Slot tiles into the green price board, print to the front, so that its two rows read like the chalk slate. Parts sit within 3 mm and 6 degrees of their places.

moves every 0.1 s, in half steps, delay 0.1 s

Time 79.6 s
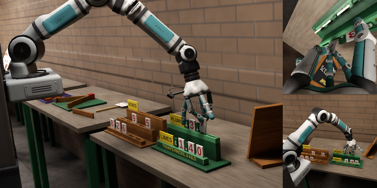C512 R548611620517596476586498551002t500491646i590470645m506507647r494507647l403468642e459486637

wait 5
R497498503498498498500
R497500505
R497504505m487482485r514482484
R500508500
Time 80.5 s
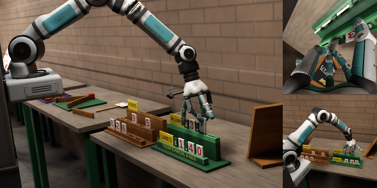C512 R548611620518595475585498552002t500491646i590470645m506507647r494507647l403468642e459485638

R501506496
R501504494498500498500
R498506498495500497500
R493510506491500494500
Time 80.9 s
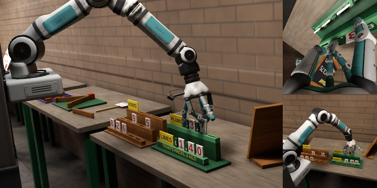C512 R549613620518595475585498552002t500491646i590470645m506507647r494507647l403468642e460487638

R492516510484500491500
R490518512481500490500
R492514510488500492500
R497506503
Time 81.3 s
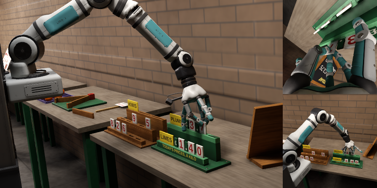C512 R548616622523591465585498552002t500491646i590470645m506507647r494507647l403468642e461487642

hold
hold
hold
Rt500511493m493491493r507490493l499500499
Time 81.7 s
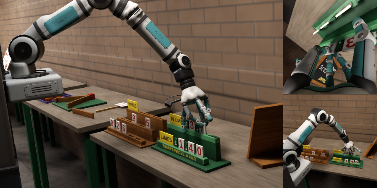C512 R548617622524590464585498552002t500491646i590470645m506507647r494507647l403468642e461488642

Rt500501500m500499500r500499500l499500500
Rt500499500m500501500r500501500
hold
Rt500500499m500500499r500500499
Rt500499499i502500499m501501499r499501499
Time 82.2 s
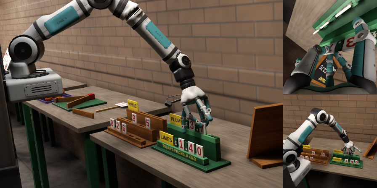C512 R548617622524590464585498552007t500489647i590470645m507509648r493509648l403468642e461488642

Rt500495499i503499499m503504499r497504499l499499499
Rt500491499i511496494m504505499r496505499l492497494
Rt500493501i513496492m503505500l490497492
Rt500497501i513496492l490497492
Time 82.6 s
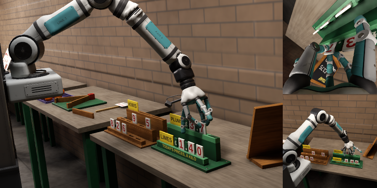C512 R548617622524590464585498552016t500483645i596469642m510512646r491512646l399467639e461488642

R498492498i512496491l491497492
R498482498i510497492l493498494
R495468503
R488454509i504499496
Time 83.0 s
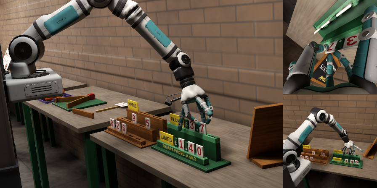C512 R548615622524590464585498552020t500482647i610464632m511515647r489514646l389464631e460487642

R470452525
R448460544498500498500
R431474562495500497500
R426484575493500497500
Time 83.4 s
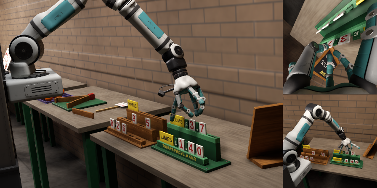C512 R540606629525589463585498552021t500482647i612464629m511515647r489514646l388464630e454478645

R426492583493502495500
R428496585493502495500
R428500585493500495500
R430504586491500496500
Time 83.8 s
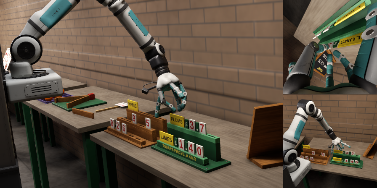C512 R525605646528586458585497552021t500482647i612464629m511515647r489514646l388464630e447471655

R432508586491502496500
R434514585493502495500
R436520585493500495500
R438528585493500495500
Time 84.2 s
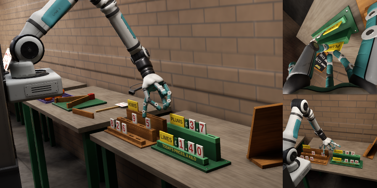C512 R511607665531582452586497552021t500482647i612464629m511515647r489514646l388464630e441470667

R440536584495500497500
R444544581496502499500
R453550569498500498500
R466554550
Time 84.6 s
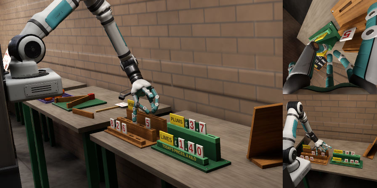C512 R499615683533579448586498551021t500482647i612464629m511515647r489514646l388464630e439476682

R477550527500500500500
R490538510
R498524500
R501512496
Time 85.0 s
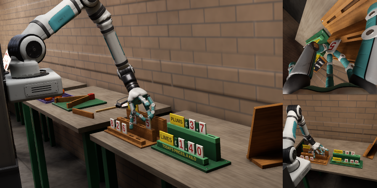C512 R495625689534578448586498551021t500482647i612464629m511515647r489514646l388464630e439484690

R499504496
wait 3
Rt500504500m497497500r502498500
Rt500505500m496495500r503497500
Rt500505500r503497500
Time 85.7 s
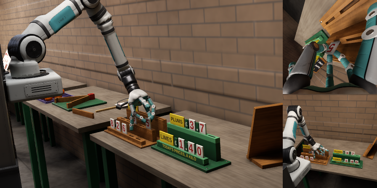C512 R495626689533579448586498551020t500483647i612464629m511515647r489514646l388464630e440486691

Rt500505500m496495499r503496500
Rt500505500m496495499r503496500
Rt500505500m497495500r503496500
Rr503496500
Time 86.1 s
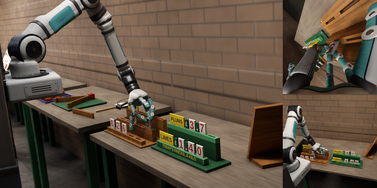C512 R495626689533579448586498551008t500489647i612464629m507509647r492510647l388464630e440486691

Rt500500499m500499499
Rt500510494i499500501m494492494r506493495l502500502
Rt500519488i497501503m489486489r510487489l505502505
Rt500525482i495502505m486482484r513483484l506502505
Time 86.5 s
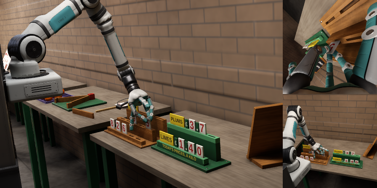C512 R495626689533579448586498551005t500489647i612464629m506508648r493508648l388464630e440486691

Rt500523483i494502505l506502505
R500492498t500522484i494502505m487482485r513483486l506502505
R500482498i494502505l506502505
R499466496i494502504l506502505
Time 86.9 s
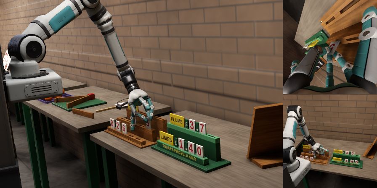C512 R495626689533579448586498551003t500492646i607465634m505507647r494508646l394466635e440486691

R501452494i494502504
R510438481i494502504
R525430462i493502504
R538428447
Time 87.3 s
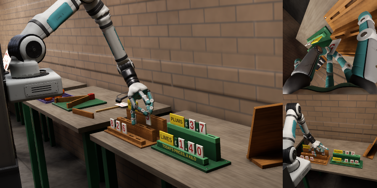C512 R496617688534579448586497552003t500492646i600468639m505507647r494508646l400468640e437479687

R546430435498500498500i493502504
R552436428i494502503
R557446422495500497500
R558458418495500497500
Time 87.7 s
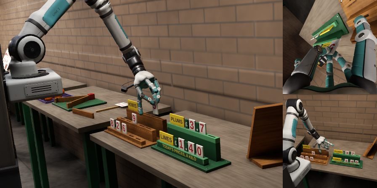C512 R506602675534578448586497552003t500492646i592470643m505507647r494508646l400468640e436469675

R562466415493500497500
R564476415493500495500
R563484413495502495500
R563492411495500495500
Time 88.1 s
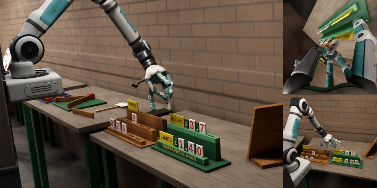C512 R519595658535575445586498552003t500492646i590471644m505507647r494508646l400468640e439468666

R565494411495500495500
R563498411493500497500
R563500413495500497500
R565502413495500497500
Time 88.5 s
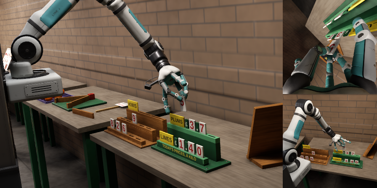C512 R533594639537572442586498551003t500492646i590471644m505507647r494508646l400468640e446471657

R565502411495500497500
R562514415
R555532423497500497500
R541550442
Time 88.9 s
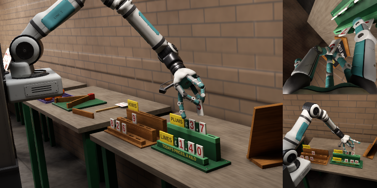C512 R547595620537570440586498551003t500492646i590471644m505507647r494508646l400468640e453478649

R520564469
R504560491
R498544500
R498524502
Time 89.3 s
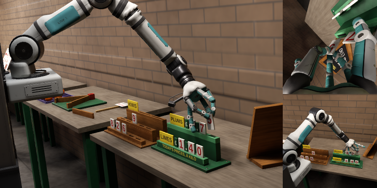C512 R553608612538569439586498551003t500492646i590471644m505507647r494508646l400468640e461488645

R496512501
hold
R498500498
hold
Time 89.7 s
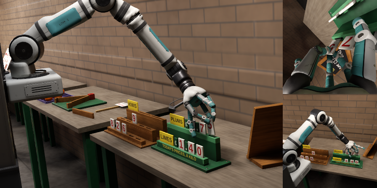C512 R553611612538569439586498551003t500492646i590471644m505507647r494508646l400468640e462491646

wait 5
R498500500502498502500
R500500502502496502500
R500504500502498502500
R498506500
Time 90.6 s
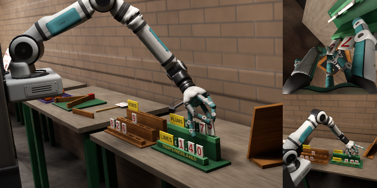C512 R553612613539570440585498552003t500492646i590471644m505507647r494508646l400468640e462491645

R497506503i499500501m487481485r513484487
R495504503
R496506499505500503500
R499508494509500506500
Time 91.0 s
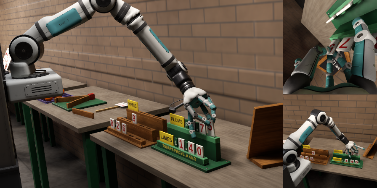C512 R553613613538571440585498552003t500492646i590471645m505508647r494508646l400468640e463492646

R504512489516500509500
R506514489519500510500
R504512491514500507500
hold
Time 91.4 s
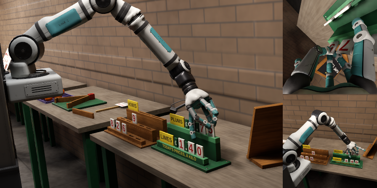C512 R554616612534578448585498552003t500492646i589471645m505508647r494508647l400468640e463492642

R498500500
hold
hold
Rt500517489m489485488r510488490
